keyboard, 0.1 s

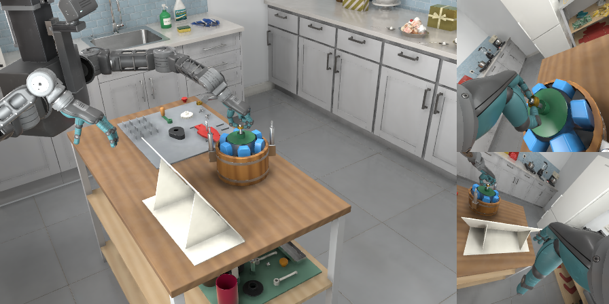R -431 641 1183, 0 100 0, 100 0 -5, 96, tips 15 -12 123, 21 106 124, 4 106 125, -13 107 122. L 4 836 1580, 9 99 8, -91 5 40, 10, tips 18 -29 106, 18 -64 107, 6 -45 65, -10 -42 57. Base. Camera 1035, -3 51 86, 100 6 0

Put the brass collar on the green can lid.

L> f3 k2 j1 x4
